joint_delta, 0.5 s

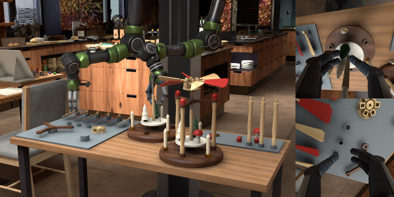R joints 57 0 85 -31 -103 -61, 228 -540 99, 7 0 -100, 100 3 7, 29, tips 0 -24 146, 12 22 147, -12 22 146. L joints -63 10 80 -32 -104 -71, 317 -140 142, -7 -7 -100, 63 77 -10, 21, tips 0 19 144, 12 -19 146, -12 -19 146. Torso joints 835. Base. Camera 2119 -200 539, -98 1 -21, 1 100 -1

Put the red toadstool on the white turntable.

Rt500500500i500500500m500500500 L584357762569457675526t500514501i500488500m500487500 B500500500
